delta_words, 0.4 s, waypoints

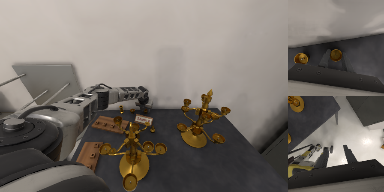R 418 190 -71, 7 98 18, 93 0 -37, 47. L 13 532 629, 12 94 32, 94 0 -34, 35. Base. Head 42 33. Camera 558, 0 54 84, 100 0 0

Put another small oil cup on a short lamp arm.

R right 0 L up 32 close 10
